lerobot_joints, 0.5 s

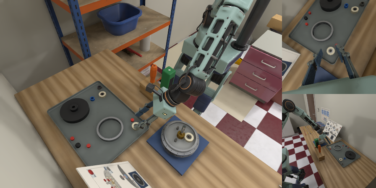R joints -35 41 -18 102 -44 33 -74, 605 67 73, 40 -43 -81, -72 -69 1, 52. Torso joints 375. Base. Camera 874 339 697, -46 -45 -77, -72 69 2
{"j1.pos": -35.3, "j2.pos": 41.0, "j3.pos": -17.6, "j4.pos": 102.2, "j5.pos": -43.6, "j6.pos": 32.6, "j7.pos": -74.4, "grip.pos": 37, "t1.pos": 374.6, "forward.pos": 0.0, "left.pos": 0.0, "turn_left.pos": 0.0}

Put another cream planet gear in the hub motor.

{"j1.pos": -38.5, "j2.pos": 47.7, "j3.pos": -21.0, "j4.pos": 98.9, "j5.pos": -44.2, "j6.pos": 34.0, "j7.pos": -66.0, "grip.pos": 37, "t1.pos": 374.6, "forward.pos": 0.0, "left.pos": 0.0, "turn_left.pos": 0.0}
